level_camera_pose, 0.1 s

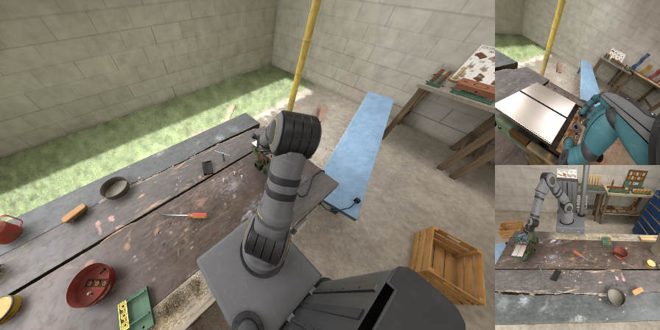R 120 625 586, -16 95 26, 84 0 54, 30, tips 13 10 91, 13 69 91, 6 36 62. Base. Head -38 52. Camera 1560, 0 78 62, 100 0 0
R530656396484595526584500554030t500500500i500500500m500500500 B500500500 E500500

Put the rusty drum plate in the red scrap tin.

R530657396484595526584500554030t500502500i500499500
